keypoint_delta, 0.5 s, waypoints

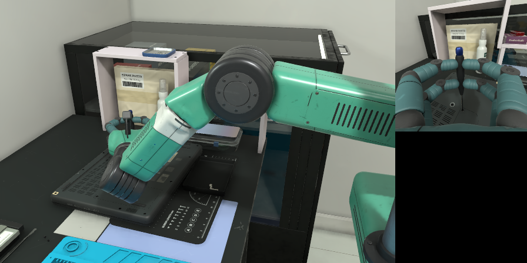R -169 374 808, -11 -1 99, 99 1 11, 5, tips 19 -11 130, 18 10 130, -18 10 130, -18 -11 130. Camera 1280, 0 44 90, 100 0 0

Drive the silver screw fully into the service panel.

R472501501566502504556502493t500511493i500482487m500481487r500521485
